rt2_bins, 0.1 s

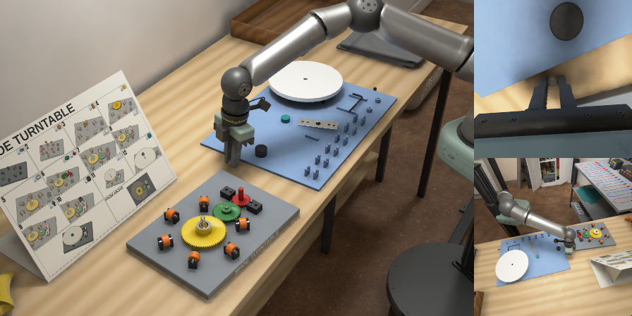R 641 -294 14, 9 1 -100, -11 99 0, 16. Base. Camera 1254 827 1003, -39 -69 -61, -87 50 -1

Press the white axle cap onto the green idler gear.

0 128 128 128 128 128 128 254 128 128 128
